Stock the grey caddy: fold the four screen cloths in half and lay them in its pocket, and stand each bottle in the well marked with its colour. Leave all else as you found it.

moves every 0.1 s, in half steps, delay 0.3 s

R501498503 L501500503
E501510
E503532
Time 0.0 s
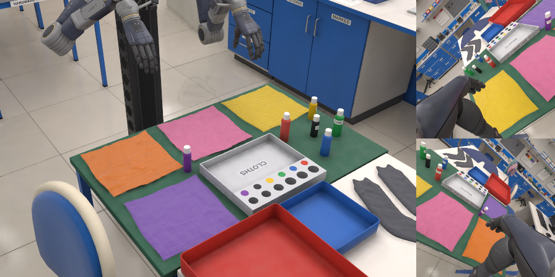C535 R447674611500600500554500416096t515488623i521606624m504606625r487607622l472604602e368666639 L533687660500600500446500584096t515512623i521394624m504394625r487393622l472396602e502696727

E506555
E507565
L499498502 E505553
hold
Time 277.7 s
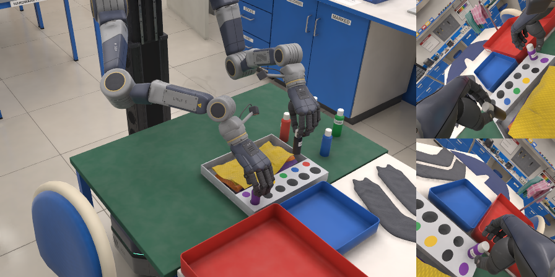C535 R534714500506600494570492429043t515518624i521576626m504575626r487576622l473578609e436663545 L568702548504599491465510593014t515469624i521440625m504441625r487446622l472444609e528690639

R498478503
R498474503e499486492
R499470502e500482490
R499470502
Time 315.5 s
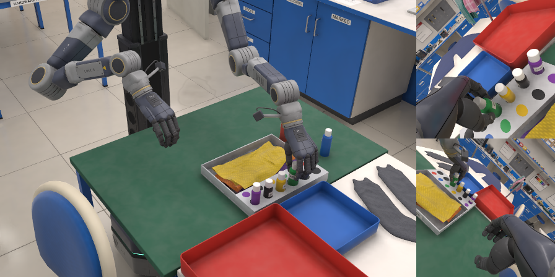C535 R469694529508599493573490433043t515518624i521576626m504575626r487576622l473578609e376674575 L563720521500600498459502591025t516473625i521433626m504434625r487439621l472437609e530678621

Lt500503500i500496500m500495500r500495500l500495500
Lt500511500i500490500m500489500r500486500l500486500
Lt500511500i500490500m500490500r500488500l500485500
Lr500488500l500488500
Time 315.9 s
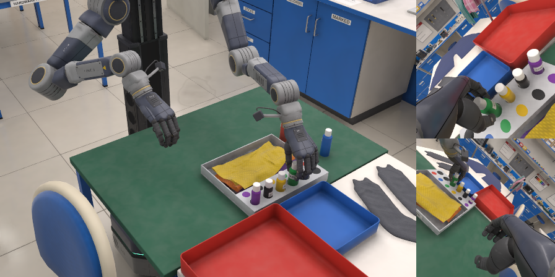C535 R469694529508599493573490433043t515518624i521576626m504575626r487576622l473578609e376674575 L563720521500600498459502591032t516477625i521429626m504429625r487435621l472433609e530678621

Lt500503500
Lr500496500
hold
hold
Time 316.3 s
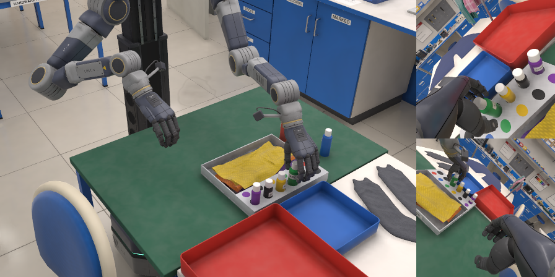C535 R469694529508599493573490433043t515518624i521576626m504575626r487576622l473578609e376674575 L563720521500600498459502591053t515487625i521420626m504420625r487421621l472418609e530678621

L499492504
L499482504
L500474503
L502468501
L500464503
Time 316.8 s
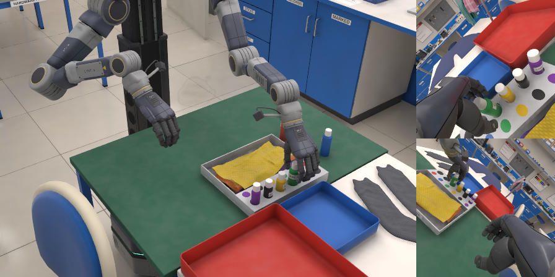C535 R469694529508599493573490433043t515518624i521576626m504575626r487576622l473578609e376674575 L563719521500600498459502591053t515487625i521419626m504420625r487419621l472418609e530678621

L500460503
L500460503
L500464503
L500478503
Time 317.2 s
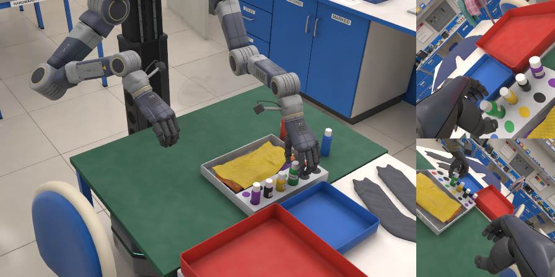C535 R469694529508599493573490433043t515518624i521576626m504575626r487576622l473578609e376674575 L563712521500600497459502591053t515487625i521419626m504420625r487419621l472418609e531676620

L500490503
hold
hold
L508494516t500502500i500498500m500498500r500498500l500498500
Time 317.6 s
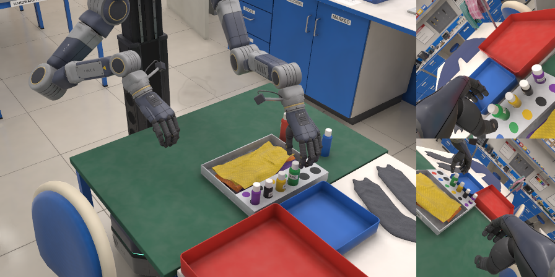C535 R469694529508599493573490433043t515518624i521576626m504575626r487576622l473578609e376674575 L563706521500600498459502591053t515487625i521419626m504419625r487419621l472418609e531675619

L519490528
L523492534500498500500
L523496536
L533494546500498500500
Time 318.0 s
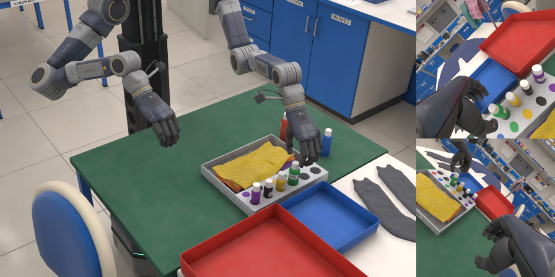C535 R469694529508599493573490433043t515518624i521576626m504575626r487576622l473578609e376674575 L565705524500600497458502591055t515488625i521418626m504418625r487418621l472416609e532676621

L541494556500496500500
L545494564500496500500
L545496564500496500500
L545498564500494500500
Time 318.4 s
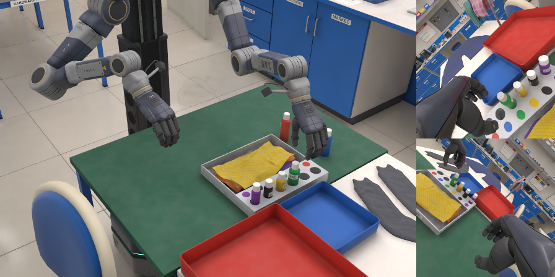C535 R469694529508599493573490433043t515518624i521576626m504575626r487576622l473578609e376674575 L571704532500600497457502590056t515489625i521418626m504418625r487418621l472416609e533680626

L545498564501494498500
L545498561501494498500
L545498561500494500500
L545502561500496500500
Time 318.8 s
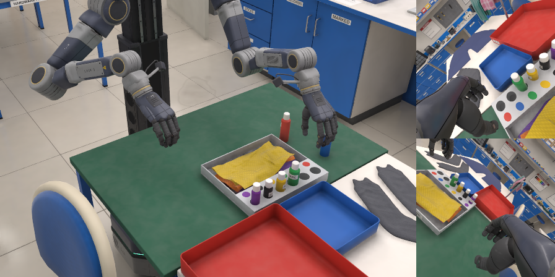C535 R469694529508599493573490433043t515518624i521576626m504575626r487576622l473578609e376674575 L581703546501600497453503588056t515489625i521418626m504418625r487418621l472416609e535685633

L542508562
L541518559500498500500
L539528555
L523532534500498500500
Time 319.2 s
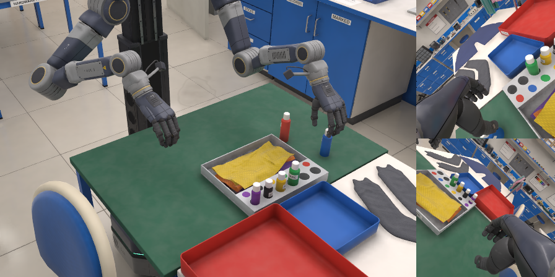C535 R469694529508599493573490433043t515518624i521576626m504575626r487576622l473578609e376674575 L591704559501600497450503587056t515489625i521418626m504418625r487418621l472416609e536687639

L506532512
L500532503
L499534502
L499534502
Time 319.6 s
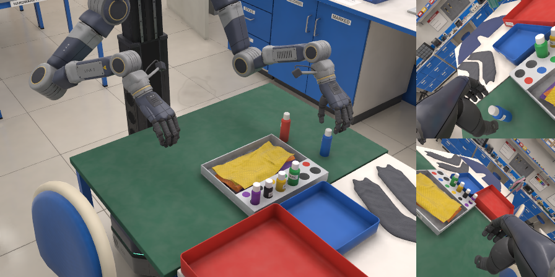C535 R469694530508599493573490433043t515518624i521576626m504575626r487576622l473578609e376674575 L597710568501600497449503586056t515489625i521418626m504418625r487418621l472416609e535690643

L499532502t500498500i500502500m500502500r500502500l501502500
L499528502t500495499
L499522502t500497500i500502500m500503500r500503500l500503500
L499516502t500498500i500502500r500503500
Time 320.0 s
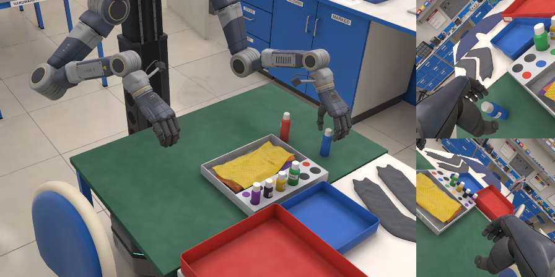C535 R469694529508599493573490433043t515518624i521576626m504575626r487576622l473578609e376674574 L597717568501600498449503586056t515489625i521418626m504418625r487418621l472416609e533691645

L499512502t500492499i500506499m500504499l500502500
Lt500498500i500502500m500501500
Lt500492499i500505500m500503500
Lt499498500i500504500m500504500r500504500l500504500
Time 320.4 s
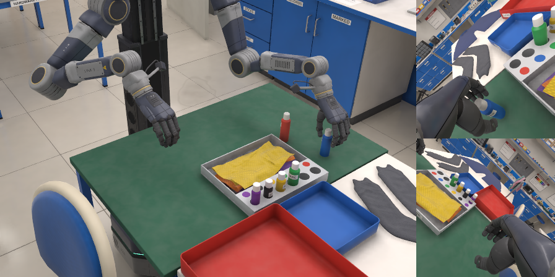C535 R469694529508599493573490433043t515518624i521576626m504575626r487576622l473578609e376674574 L597722568501600498449503586050t516485625i521420626m504421625r487421621l472419609e532692646

Lt499497500i500506500m500505500r500505500l500505500
Lt500497500i500506500m500505500r500505500l500505500
Li500505500m500505500r500505500l500505500
Lt500497500i500506500m500505500r500505500l500505500
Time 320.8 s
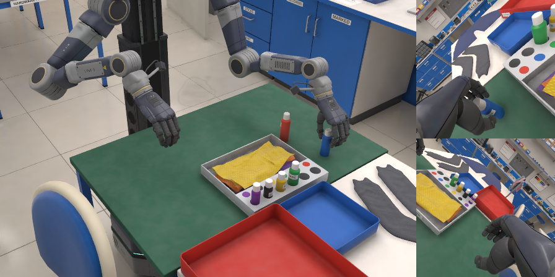C535 R469694529508599493573490433043t515518624i521576626m504575626r487576622l473578609e376674575 L597723568501600498449503586038t515479624i521426625m504425625r487424621l472422609e532692646

Lt500497500i500506500m500505500r500505500l500505500
Lt500500501i500501500m500505500r500505500l500505500
Lt500502500m500505500r500505500l500505500
Lt500501500m500505500r500505500l500505500
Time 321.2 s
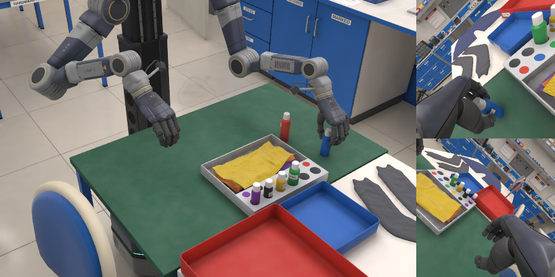C535 R469694529508599493573490433043t515518624i521576626m504575626r487576622l473578609e376674574 L597723568501600498449503586029t515476624i521433626m504431625r487430621l472428609e532692646

Lt500495499i500504499m500500499r500506500l500506500
Lt501487497i500507498m500500499
Lt501484497i500508498m500501499
Lt501487497m500503499
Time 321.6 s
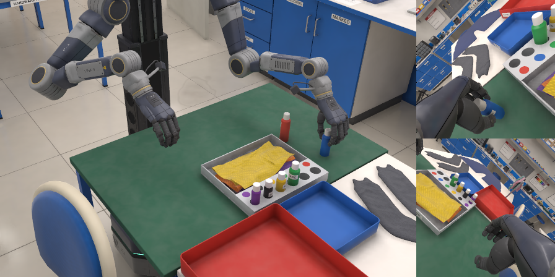C535 R469694529508599493573490433043t515518624i521576626m504575626r487576622l473578609e376674574 L597723568501600498449503586029t515478625i521433626m504436626r487436621l472435609e532692646

Lm500504499
hold
Li499508498
hold
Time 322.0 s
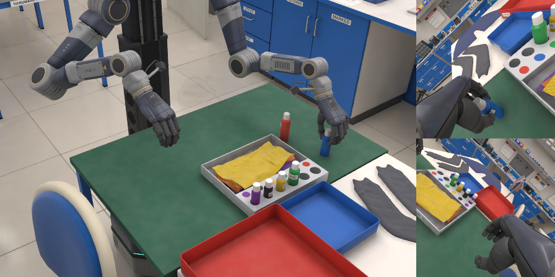C535 R469694529508599493573490433043t515518624i521576626m504575626r487576622l473578609e376674574 L597723568501600498449503586025t515474624i522434625m504434625r487440621l472438609e532692646

hold
L500484503
L499466502
L496450495
L489442485i500509498
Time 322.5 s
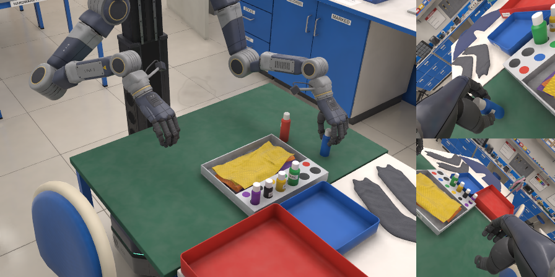C535 R469694529508599493573490433043t515518624i521576626m504575626r487576622l473578609e376674574 L597722568501600498449503586025t515474624i521434625m504435625r487440621l472438609e533691645

L480448473t501486497i500510497m501505498
L470462459500502503500t502485496i499511497
L463476452t502484496
L460484446500504500500
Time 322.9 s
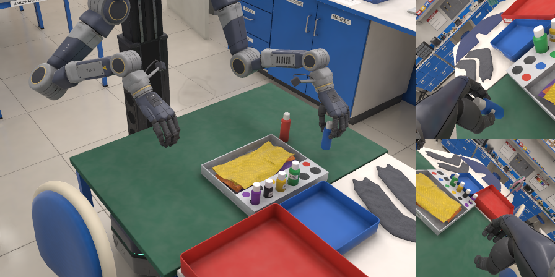C535 R469694530508599493573490433043t515518624i521576626m504575626r487576622l473578609e376674575 L596712565501600497449503586025t515474624i521434626m504435625r487440621l472438609e535689642

L460492446
L461496445500502500500
L462498443498504499500
L465502443t501486497i500509498m500504499
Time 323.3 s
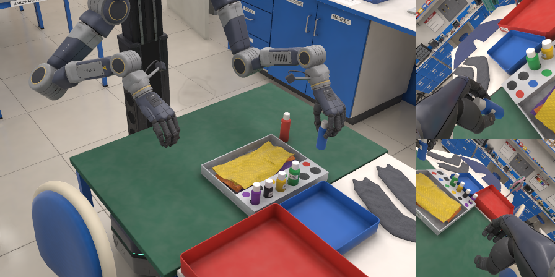C535 R469694529508599493573490433043t515518624i521576626m504575626r487576622l473578609e376674575 L588707554500600498451502587025t515474624i521434625m504435625r487440621l472438609e535686636

L466504444499502502500t501489498i500508498
L468506445500502500500i500509498
L472510450t501488497
L475512460t501486496i499509497
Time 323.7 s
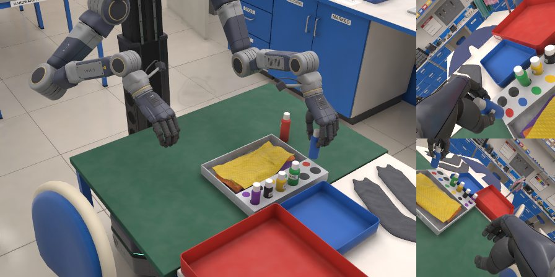C535 R469694529508599493573490433043t515518624i521576626m504575626r487576622l473578609e376674575 L579708539500600498453502588025t515474624i521434626m504435625r487440621l472438609e534683629

L481512472t502484496i499510497
L488508482t502486496i499509497
L493504493t501489498i500508498
hold
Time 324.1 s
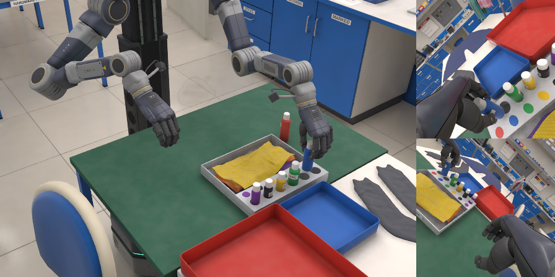C535 R469694529508599493573490433043t515518624i521576626m504575626r487576622l473578609e376674575 L573711530501600498453502588025t515474624i521434626m504435625r487440621l472438609e533679624

hold
L502498504i499508498
hold
hold
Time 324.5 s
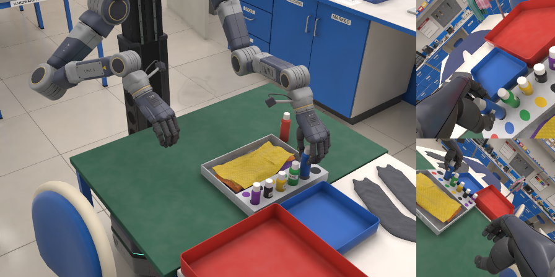C535 R469694529508599493573490433043t515518624i521576626m504575626r487576622l473578609e376674575 L572711528501600498453502588025t515475624i522435626m504435625r487440621l472438609e533679624

L502500501500502503500
L502502501
L502504501500500503500
L500506503
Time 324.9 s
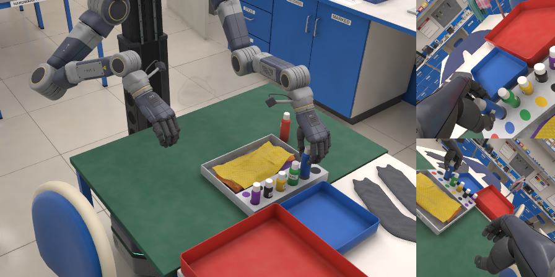C535 R469694529508599493573490433043t515518624i521576626m504575626r487576622l473578609e376674575 L572711528500600498454502589025t515475625i521435626m504435625r487440621l472438609e533678623

L500506503
L499506504
L499506504
L500506503
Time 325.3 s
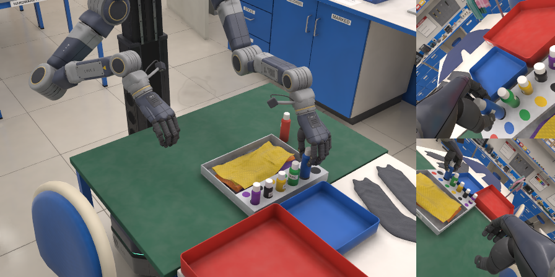C535 R469694529508599493573490433043t515518624i521576626m504575626r487576622l473578609e376674575 L573713528499600498454501589025t515475625i521435626m504435625r487440621l472438609e533678623

L500506503
L500506503
hold
L499500502t501488497
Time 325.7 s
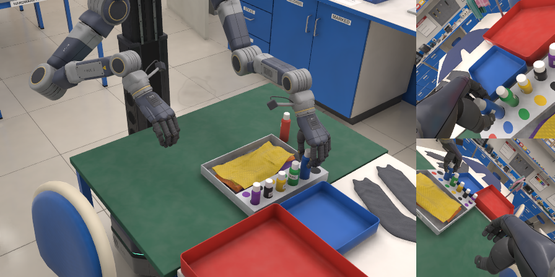C535 R469694529508599493573490433043t515518624i521576626m504575626r487576622l473578609e376674575 L573715528499600498454501589025t515475625i521435626m504435625r487440621l472438609e533679624

Lt501486496i500509497
Lt502484496i499510497
L500498503t502484496i499511497m500505498
L500502503
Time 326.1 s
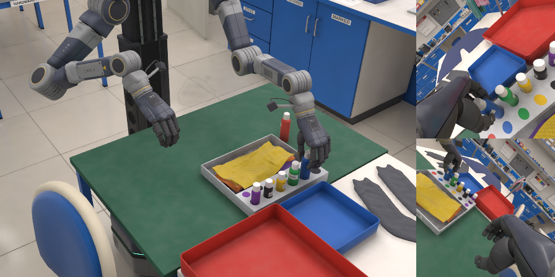C535 R469694529508599493573490433043t515518624i521576626m504575626r487576622l473578609e376674575 L573716528499600498454501589025t515475624i521434626m504435625r487440621l472438609e533679624

L500508503
L500512503
L500512503
L499512504
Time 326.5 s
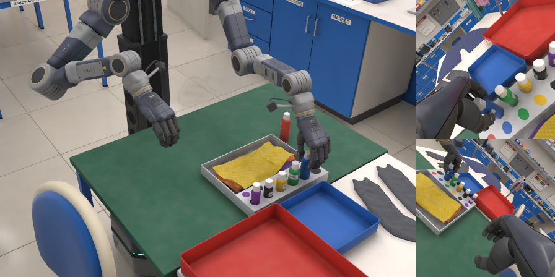C535 R469694529508599493573490433043t515518624i521576626m504575626r487576622l473578609e376674575 L573716528499600498454501589025t515474624i521435626m504435625r487440621l472438609e533679624

L499510504
L500508503
L500506503
L499504502
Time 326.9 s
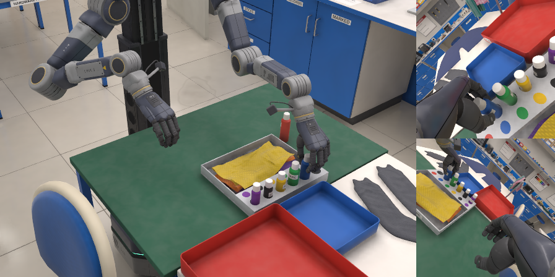C535 R469694529508599493573490433043t515518624i521576626m504575626r487576622l473578609e376674575 L573719528499600498454501589025t515474624i521435626m504435625r487440621l472438609e533679624

L499502502
L500500503
hold
hold
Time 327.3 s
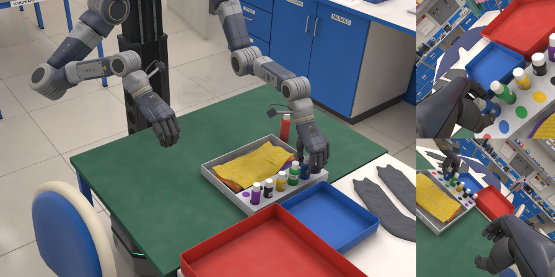C535 R469694529508599493573490433043t515518624i521576626m504575626r487576622l473578609e376674575 L573721528499600498454501589025t515474624i521435626m504435625r487440621l472438609e532679624

hold
Lt500492498i500506498m500502499
Lt499500500i500501500m500501500
Lt500502500i500498500m500498500r500498500l500498500
Lt500502500i500497500m500497500r500497500l500497500
Lt501503500i500496500m500496500r500495500l500495500
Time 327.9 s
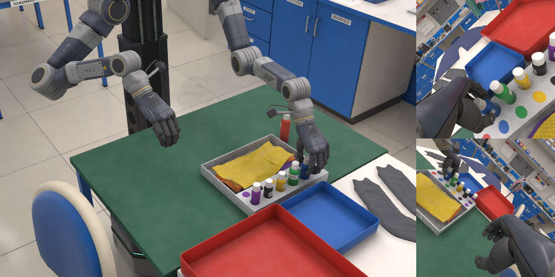C535 R469694529508599493573490433043t515518624i521576626m504575626r487576622l473578609e376674575 L573721528499600498454501589026t515475624i521434626m504435625r487440621l472438609e532679624

Lt500506500i500492500m500492500r500490500l500490500
Lt500510500i500488500m500488500r500484500l499485501
Lt500508500r500486500l500485500
Lr500491500
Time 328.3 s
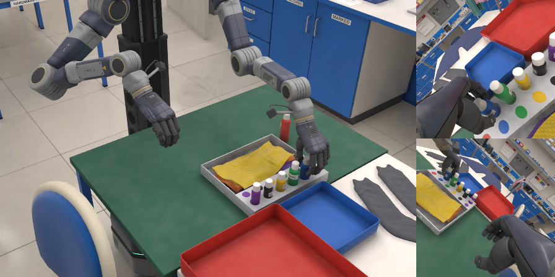C535 R469694529508599493573490433043t515518624i521576626m504575626r487576622l473578609e376674575 L573721528499600498454501589038t515481625i521427626m504428625r487432621l472430609e532679624

Lt500501500l501496499
hold
hold
L500496503
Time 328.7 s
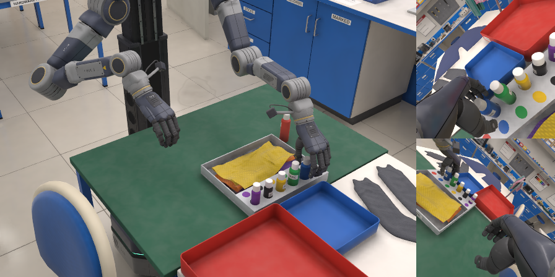C535 R469694529508599493573490433043t515518624i521576626m504575626r487576622l473578609e376674575 L573721528499600498454501589052t515487624i521419626m504420625r487420622l472417609e532679624

L500488503
L499478502
L499470502
L500466503
L500462503
L500460503
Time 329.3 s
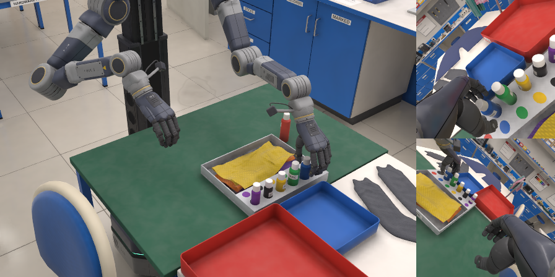C535 R469694529508599493573490433043t515518624i521576626m504575626r487576622l473578609e376674575 L573718528499600498454501589052t515487625i521419626m504420625r487420622l472417609e533679624

L500460503
L500470503
hold
L500496503
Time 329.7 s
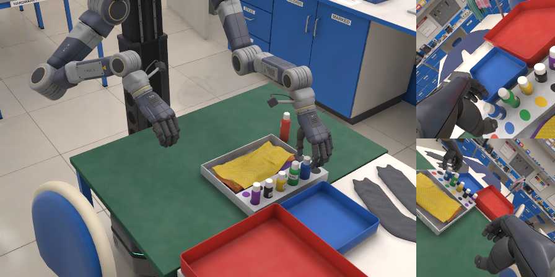C535 R469694529508599493573490433043t515518624i521576626m504575626r487576622l473578609e376674575 L573710528499600498454501589052t515487625i521419626m504420625r487420622l472417609e533677623

hold
hold
L497486518t500502500i500498500m500498500r500497500l500498500
L496476534
L495478541500498500500
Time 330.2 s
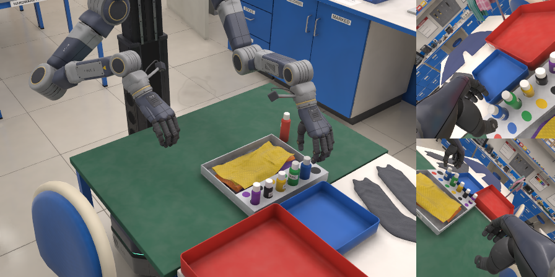C535 R469694529508599493573490433043t515518624i521576626m504575626r487576622l473578609e376674575 L573707528499600498454501589052t515487625i521419626m504420625r487420622l472417609e534677622

L494482543
L495484555501498498500
L493488571501498498500
L492492580500496500500
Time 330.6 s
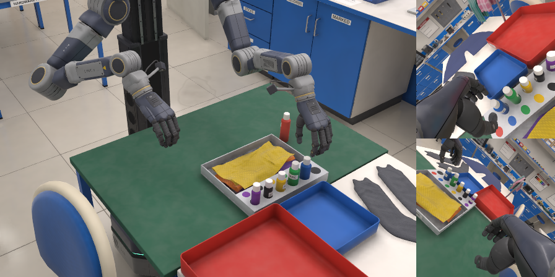C535 R469694529508599493573490433043t515518624i521576626m504575626r487576622l473578609e376674575 L572703535499600498453501588056t515488625i521418626m504418625r487417622l472415609e533681627

L491494582500496500500
L491498585500496500500
L489500583500496500500
L489498583501496498500
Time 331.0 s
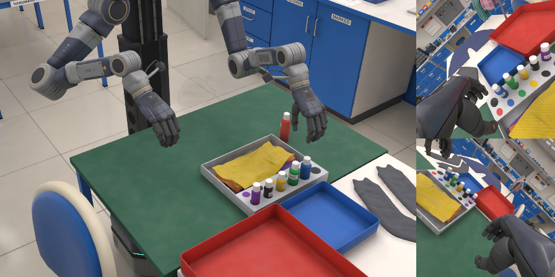C535 R469694529508599493573490433043t515518624i521576626m504575626r487576622l473578609e376674575 L570701550500600498451502587056t515489625i521418626m504418625r487417622l472415609e529689637

L489498583501496498500
L492502583
L492508580500498500500
L491520577
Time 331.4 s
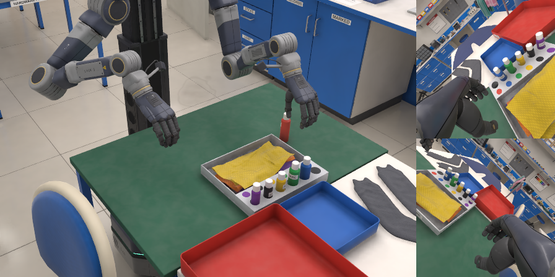C535 R469694529508599493573490433043t515518624i521576626m504575626r487576622l473578609e376674574 L568700570501600497448503585056t515489625i521418626m504418625r487417622l472415609e523695648

L492530570502498501500
L496534544
L498534516
L500534503
